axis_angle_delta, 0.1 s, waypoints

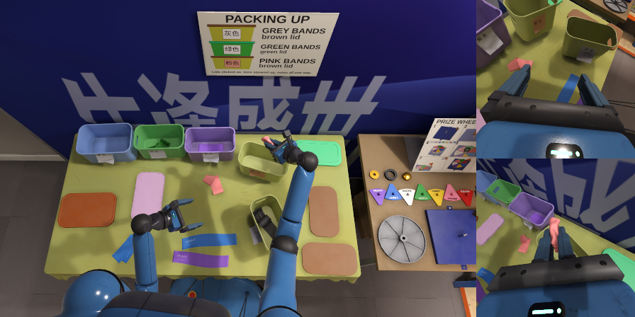R 730 -130 1066, 49 62 -61, 78 -62 0, 15. L 409 118 994, 45 -65 -61, -82 -57 0, 94. Base. Camera 166 -104 2247, 37 7 -93, 18 -98 0

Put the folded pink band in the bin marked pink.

right position: 0.1 0.6 -8.5; rotation: -0.41 0.28 -0.87 2.9; gripper: 0.8
left position: 0.0 0.0 0.0; rotation: 0.25 -0.05 -0.97 0.6
base: 0.0 0.0 0.0
